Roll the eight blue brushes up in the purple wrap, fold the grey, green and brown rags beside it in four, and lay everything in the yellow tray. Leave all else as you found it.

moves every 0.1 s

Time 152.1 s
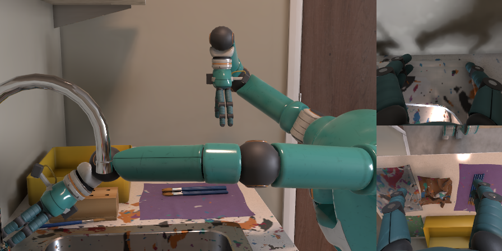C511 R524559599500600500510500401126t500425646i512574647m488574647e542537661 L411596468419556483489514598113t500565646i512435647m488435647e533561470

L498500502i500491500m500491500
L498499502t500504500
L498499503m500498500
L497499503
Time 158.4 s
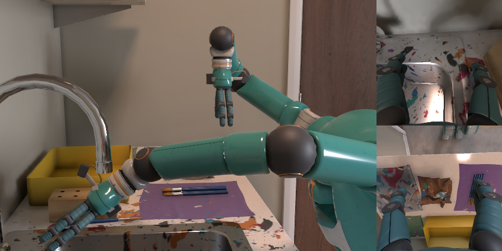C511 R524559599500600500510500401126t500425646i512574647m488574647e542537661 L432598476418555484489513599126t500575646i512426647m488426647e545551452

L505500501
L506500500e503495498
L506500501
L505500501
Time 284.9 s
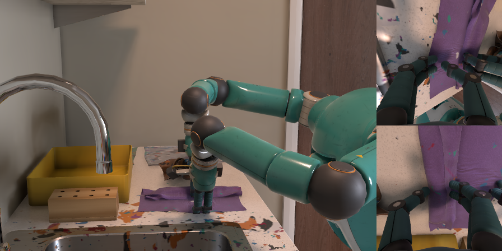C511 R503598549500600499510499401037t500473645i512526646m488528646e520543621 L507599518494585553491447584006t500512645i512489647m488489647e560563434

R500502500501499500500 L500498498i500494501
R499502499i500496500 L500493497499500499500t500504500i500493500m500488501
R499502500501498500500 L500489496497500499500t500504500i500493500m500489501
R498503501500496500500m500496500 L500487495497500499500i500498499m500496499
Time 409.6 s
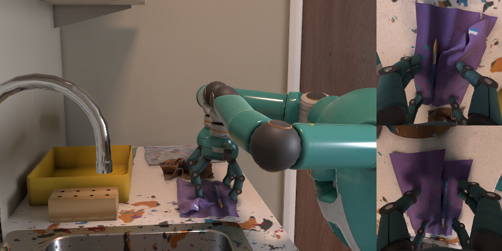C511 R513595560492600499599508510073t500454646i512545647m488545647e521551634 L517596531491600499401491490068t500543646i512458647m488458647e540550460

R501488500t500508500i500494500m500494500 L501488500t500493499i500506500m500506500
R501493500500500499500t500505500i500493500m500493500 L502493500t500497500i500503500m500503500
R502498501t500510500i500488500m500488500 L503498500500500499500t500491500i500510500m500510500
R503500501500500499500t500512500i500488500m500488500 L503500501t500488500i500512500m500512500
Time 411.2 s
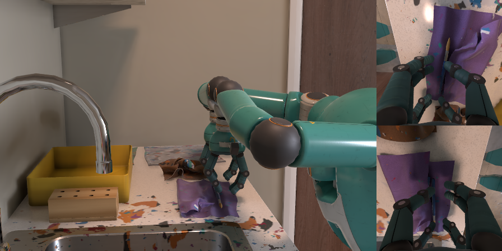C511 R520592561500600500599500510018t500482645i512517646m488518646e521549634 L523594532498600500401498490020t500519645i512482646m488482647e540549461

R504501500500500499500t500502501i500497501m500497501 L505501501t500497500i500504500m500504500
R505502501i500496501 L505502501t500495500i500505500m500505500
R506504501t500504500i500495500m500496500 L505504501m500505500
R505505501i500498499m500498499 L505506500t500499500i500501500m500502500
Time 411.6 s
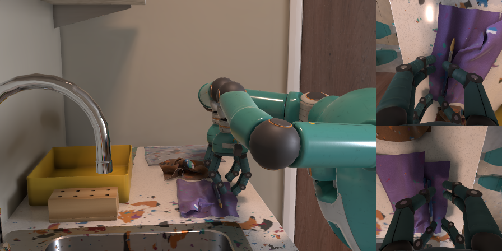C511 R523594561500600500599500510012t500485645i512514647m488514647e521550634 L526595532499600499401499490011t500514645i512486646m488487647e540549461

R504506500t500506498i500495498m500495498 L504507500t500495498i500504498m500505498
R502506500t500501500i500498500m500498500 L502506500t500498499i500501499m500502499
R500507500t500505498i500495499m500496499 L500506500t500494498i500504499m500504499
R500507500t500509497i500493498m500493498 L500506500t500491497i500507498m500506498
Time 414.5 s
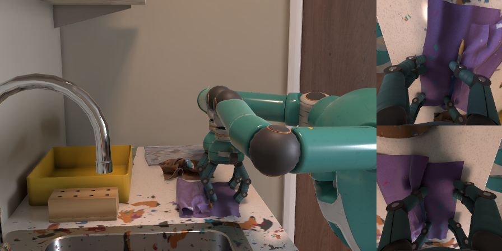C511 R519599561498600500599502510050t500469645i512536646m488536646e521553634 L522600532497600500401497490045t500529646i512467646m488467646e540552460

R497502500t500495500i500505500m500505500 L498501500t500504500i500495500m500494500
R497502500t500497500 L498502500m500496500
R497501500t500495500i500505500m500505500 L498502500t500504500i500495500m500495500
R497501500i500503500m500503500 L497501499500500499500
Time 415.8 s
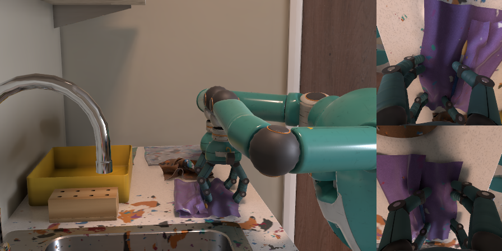C511 R517599561498600500599502510036t500476643i512530645m488530645e521554634 L521600532499600500401499490053t500535646i512464647m488464647e539553460

Ri500499501 Li500503500
Rt500499501m500500501 Lm500502500
Li500502500
R500500500t500498501i500500501m500501501 L500500500
R501498500t500494501i500502500m500503500 L501498500
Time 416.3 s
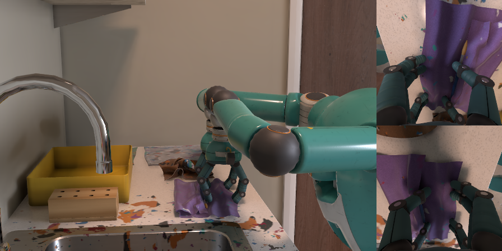C511 R518599561499600500599501510037t500475645i512529646m488529646e521553634 L521600532499600500401499490051t500535646i512467647m488466647e539553460

R502495500t500490501i500505500m500505500 L502495500
R502493500t500490500i500505500m500505500 L502492500i500499500
R501491500t500492500i500505500m500505500 L501491500t500507500i500492500m500493500
R499491500500499499500t500492500i500507500m500507500 L499491500
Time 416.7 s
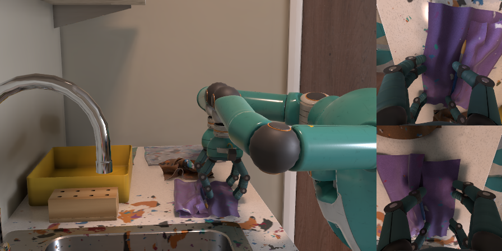C511 R518596561498600500599502510053t500465645i512534646m488534646e521552634 L522597532498600500401498490054t500536646i512465647m488466647e540551460

R498490500t500494500i500506500m500506500 L498490500m500494500
R497490500500500499500 L497489500500500499500
R497490500 L497490500
R496492499 L496492500
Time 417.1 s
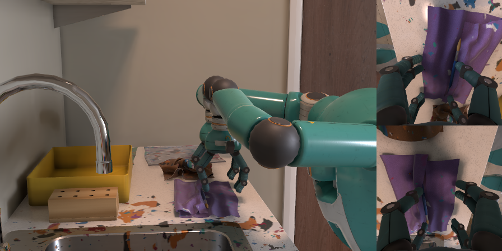C511 R517591561500600500599500511064t500459645i512540646m488540646e521550633 L521592532499600500401499489064t500541646i512460647m488460647e539549461

R495495499t500492500i500508500m500508500 L495495499t500508500i500492500m500491500
R492498499t500484500i500517500m500516500 L493499499t500516500i500483500m500483500
R490500499t500480500i500521500m500521500 L490501499t500520500i500478500m500478500
R489501499t500485500 L488501499t500516500
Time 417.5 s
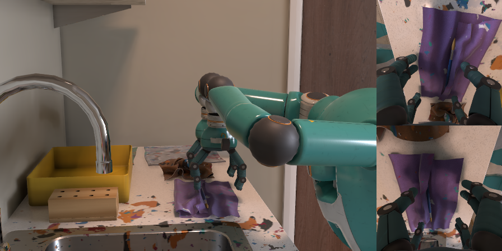C511 R514590560500600500599500511093t500444646i512555647m488554647e521549632 L518591531499600500401499490094t500556646i512445647m488445647e539548462

R487501499 L487501499t500510499
R486501498 L486501499t500505500
R486501498 L486501499t500502500
R486501499 L485501498t500499500
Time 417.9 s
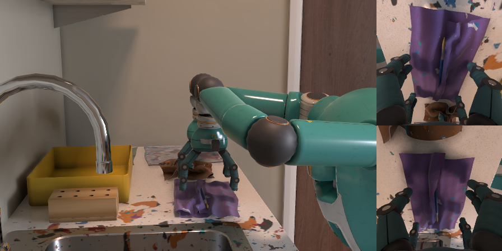C511 R508590560500600500599500511108t500437646i512562647m488562647e520550631 L512591531499600500401499490112t500566646i512437647m488437647e538549463

R485500499 L485501498t500499500
R486500498 L486501499
R487501498 L487501499
R488501499 L488501499
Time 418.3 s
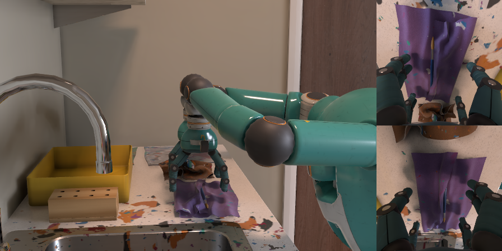C511 R502591559500600500599500511108t500437646i512562647m488562647e520550629 L505592530499600500401499490111t500565646i512436647m488437647e538549465

R490500499 L490500499
R491500499 L492500499
R494500499 L494500499
hold
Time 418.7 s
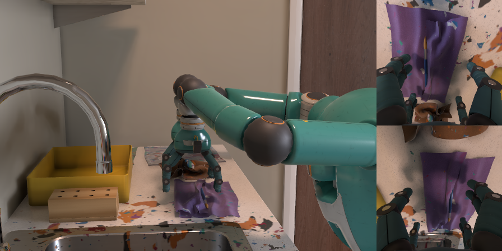C511 R498591559500600500599500511108t500437646i512562647m488562647e520550627 L502592530499600500401499490112t500565646i512436647m488437647e537549466

hold
hold
R499503500t500507500i500495500m500495500 L499503500t500495500i500504500m500504500
R498506500 L498507500
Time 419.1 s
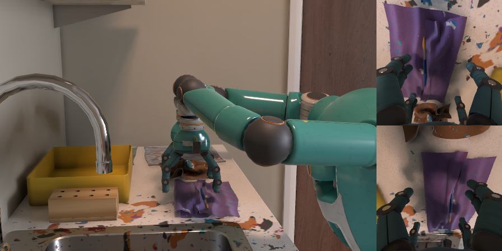C511 R498591559500600500599500511102t500440646i512560647m488560647e520551627 L501593530499600500401499490107t500562646i512438647m488438647e537549466

R497509499t500505500i500495500m500495500e500501500 L497509500i500504500m500504500
R497509499i500495500m500495500 L497509500t500498500i500504500m500504500
R498508500i500495500m500495500 L499508500t500498500i500504500m500504500
R500508500t500501500 L500508500t500498500
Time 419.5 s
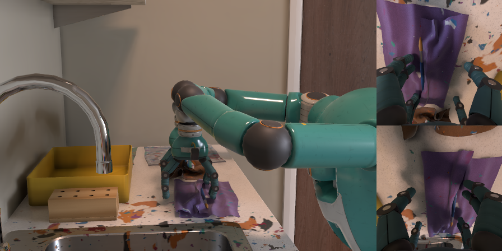C511 R497595558500600500599500511094t500443646i512554646m488554646e520552627 L500597529499600500401499490099t500559646i512443647m488443647e537551466

R500508500t500503500 L500507500t500501500i500501500m500501500
R500508500t500499500 L500507500t500495501i500505501m500504501
R500506500t500503500i500495500m500495500 L500507500t500499500i500501500m500501500
R500505500t500502500i500499500m500499500 L500506500t500494500i500505500m500505500
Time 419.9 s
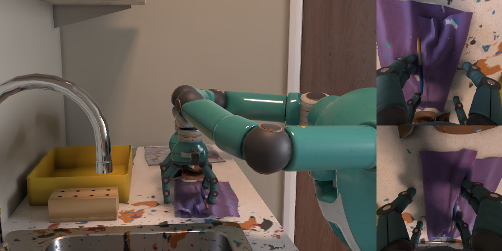C511 R497598558500600500599500511089t500445646i512551646m488551646e520553628 L500600529499600500401499490094t500556646i512446647m488445647e537553466

Rt500505500i500497500m500497500 Lt500499500i500500499m500500499
Rt500501500i500502500m500502500 Lt500501500i500498500m500498500
R500500500 Li500497500m500497500
Lt500502499i500497500
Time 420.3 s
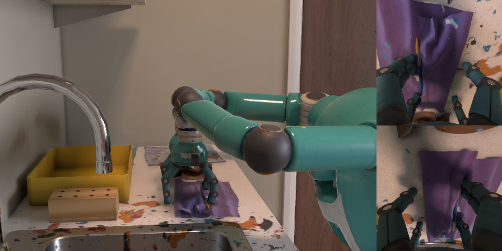C511 R497599558500600500599500511088t500447646i512552646m488552646e519554628 L500600529499600500401499490095t500556646i512445647m488444647e537553466

Lm500498500
Li500498500
hold
Rt500502500i500497500m500497500 Lt500497500i500502500m500502500
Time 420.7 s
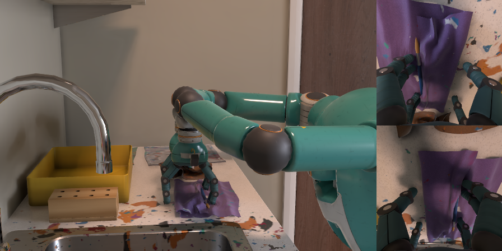C511 R497599558500600500599500511088t500447646i512552646m488552646e519554628 L500600530499600500401499490096t500557645i512443647m488444647e537553466

R499500500t500504500 L499501500t500496500
R498500500t500502500 L498501500t500498500
Rt500501500i500498500m500498500
R498500500t500505500i500495500m500495500 L498501499t500496501i500504501m500504501
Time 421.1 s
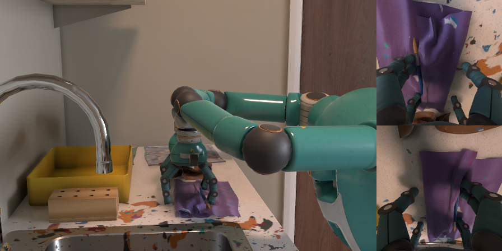C511 R496599558500600500599500511083t500450646i512549646m488549646e519554628 L500600530500600500401500490092t500554645i512445647m488445647e537553466

R498500499t500503500i500496500m500496500 L497501499t500497500i500505500m500505500
R497500499t500501500i500498500m500498500 L497501500
Rt500503500i500496500m500496500 L497501500t500499500i500505500m500505500
R498500500t500502499 L497501499t500499500i500505500m500505500
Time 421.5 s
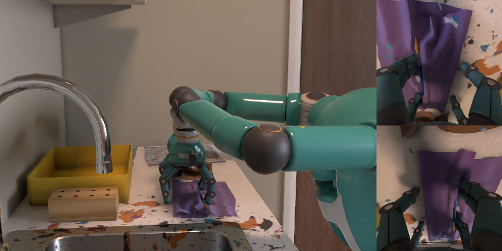C511 R495599558500600500599500511074t500453646i512545646m488545646e519554627 L499600530500600500401500490085t500551645i512449646m488449646e537553467

R498500500t500503499 L497501499t500498500i500505500m500505500
R498500500t500499500 L497501499i500505500m500506500
R498500500t500504500i500495500m500495500 L497501499t500497500i500506500m500506500
R497500500t500508500i500492500m500492500 L497501500t500497500i500506500m500506500
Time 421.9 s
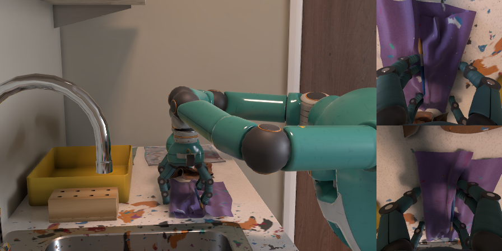C511 R495598558500600500599500511068t500456645i512541646m488541646e519554627 L498600529500600500401500490078t500548645i512454646m488454646e537553467

Rt500510500i500492500m500492500 L497501500t500497500i500506500m500505500
R498501500t500509499i500492499m500492499 L497501499t500497500i500506500m500506500
R498501500t500505500i500494500m500495500 L497501499t500497500
R497501500t500505500m500495500 L497501499t500497500i500505500m500500501
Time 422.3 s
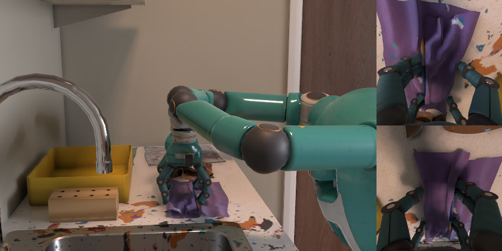C511 R494598558500600500599500510060t500460645i512538646m488537646e519554627 L497600529499600500401499490070t500545645i512459646m488458646e536553467

R497502500m500495500 L497501500t500495500
L497501500t500495500i500500501
R498502500t500506499i500494499 L497501499t500495500
R497502499 L497501499t500495500
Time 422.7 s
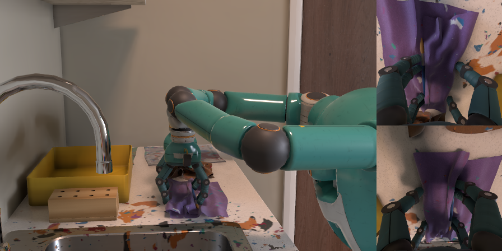C511 R493598558500600500599500510059t500460645i512537646m488536647e519554626 L496600529499600500401499490068t500541645i512457647m488456647e536553468

Lt500495500i500500499m500500499
Rt500505500i500495500m500494500 Lt500498500i500503500m500503500
Rt500506500i500495500m500494500 Lt500495500i500506500m500506500
Ri500495500 Lt500493499i500508500m500508500
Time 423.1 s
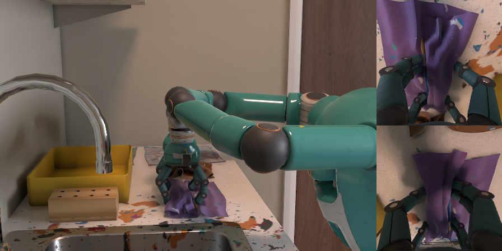C511 R493599558500600500599500511044t500468645i512530646m488529646e519554626 L496600529499600500401499490059t500536645i512461647m488459647e536553468

Ri500496500m500496500 Lt500491498i500508499m500509499
Rt500502500i500497500 Lt500492498i500509499m500509499
Rm500498500 Lt500495500
Li500504500m500504500
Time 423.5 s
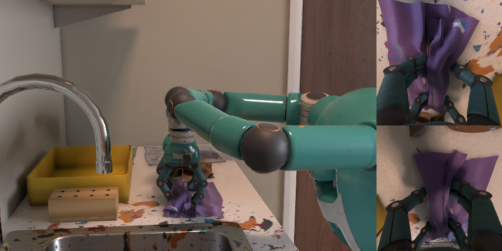C511 R493599558500600500599500511039t500470645i512527646m488527646e519554626 L496600529499600500401499490042t500528644i512469646m488468646e536553468

hold
hold
Rt500500501
Lt500500501m500500501
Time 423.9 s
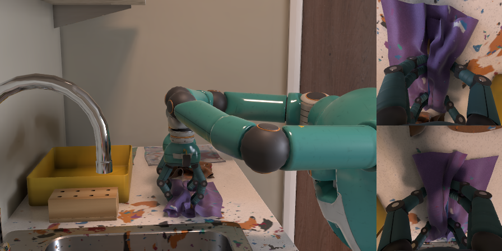C511 R493599558500600500599500511039t500470645i512527646m488526646e519554626 L495600529499600500401499490041t500527645i512470646m488469646e536553468

hold
hold
Li500501501
hold
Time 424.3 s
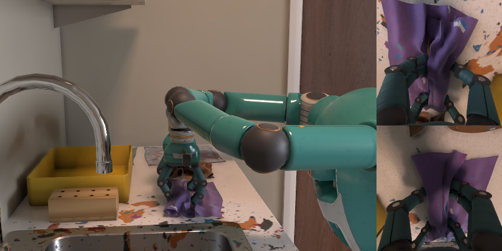C511 R493599558500600500599500511039t500470646i512527646m488526646e519554626 L495600529499600500401499490042t500528646i512470646m488469646e536553468

hold
Li500501500m500501500
hold
hold
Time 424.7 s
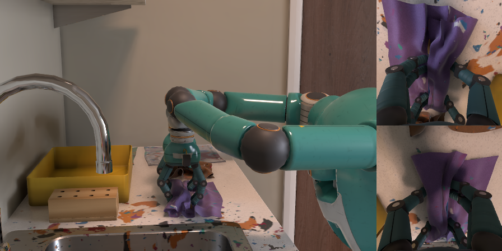C511 R493599558500600500599500511039t500470646i512527646m488526646e519554626 L495600529499600500401499490041t500528646i512470647m488469647e536553468

Li500501500
hold
hold
hold
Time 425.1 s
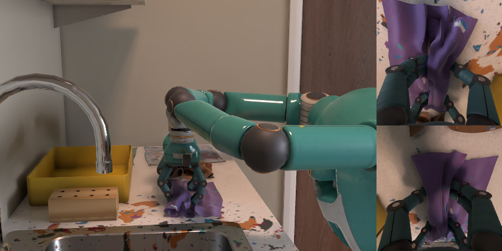C511 R493599558500600500599500511039t500470646i512527646m488526646e519554626 L496600529499600500401499490041t500528646i512471647m488469647e536553468

hold
hold
hold
hold
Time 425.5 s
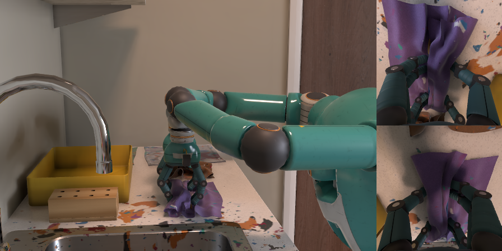C511 R493599558500600500599500511039t500470646i512527646m488526646e519554626 L496600529499600500401499490041t500528646i512471647m488469647e536553468

R500500500t500500499 L500501500t500501500i500499500m500499500
R501500500t500494500i500506501m500507501 L501501500t500508501i500493501m500493501
Rt500487500i500515501m500515501 L502500500t500518500i500484500m500485500
R501499501t500485500i500518500m500518500 L503500500t500521500i500480500m500482500
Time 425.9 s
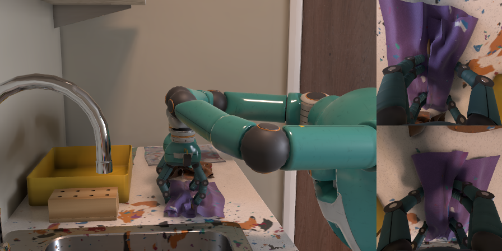C511 R493598558500600500599500511057t500461646i512536647m488535647e519554626 L496600529499600500401499490062t500540646i512461647m488460647e536553467

R501499501m500516500 Li500483499m500484499
R501498500m500509499 L502499501t500508499i500487499m500488499
R500495500m500503499 L501495501i500491499m500494499
R500491500 L500490500i500499500m500499500
